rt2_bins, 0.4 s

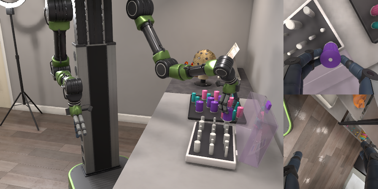R 335 -219 32, 49 0 -87, 87 0 49, 126, tips 0 -75 146, 12 74 147, -12 74 147. L 601 459 142, 0 0 -100, -16 99 0, 36, tips 0 27 145, 12 -26 147, -12 -25 147. Base. Camera 1506 -439 636, -85 40 -33, 43 90 0

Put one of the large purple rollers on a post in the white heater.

0 128 128 128 128 128 128 0 128 128 128 128 128 128 128 128 128 128 129 102 125 129 128 213 128 128 128 128 128 128 128 128 128 128 128 128
